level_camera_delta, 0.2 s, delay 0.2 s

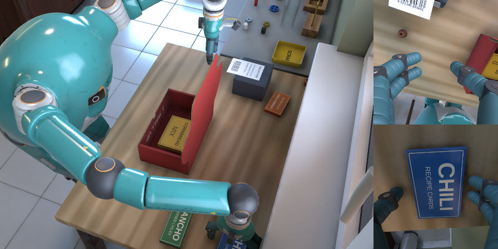R 117 981 396, 0 100 0, 92 0 -39, 91, tips 0 -55 145, 12 53 147, -12 53 146. L 77 839 969, 0 100 0, -13 0 -99, 40, tips 0 29 146, 12 -28 147, -12 -28 147. Base. Camera 1000, 0 78 63, 100 0 0

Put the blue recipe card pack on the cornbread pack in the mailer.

R500503500t500500500i500501500m500500500 L500500500500500500501t500500500i500499500m500500500
